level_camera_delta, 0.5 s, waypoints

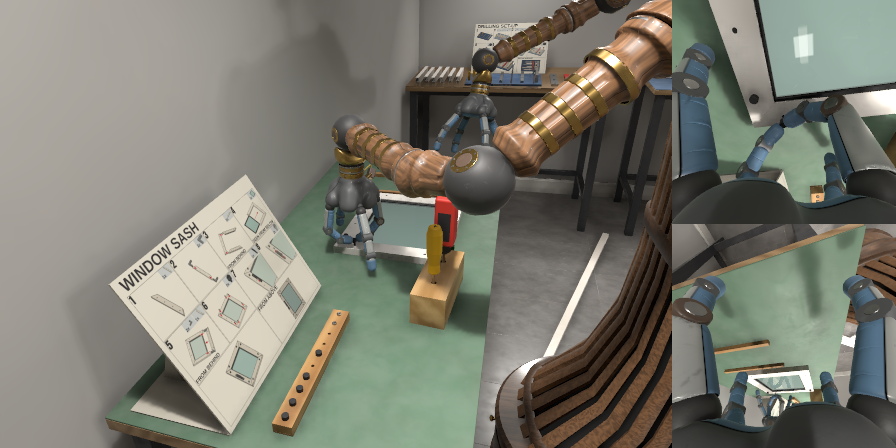R 401 574 1581, -19 94 -29, 21 -25 -95, 195, tips 0 -109 179, 110 0 179, 0 110 179, -110 0 179. L 9 623 1098, -1 100 0, 95 1 30, 7, tips 0 13 162, 121 0 175, 0 -14 162, -121 0 174. Base. Camera 653, -3 46 89, 100 6 0

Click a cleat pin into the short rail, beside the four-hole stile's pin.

R500500500i500500500m500500500r500500500 L500503500500500500493t500498499i500500500m500504497r500500500
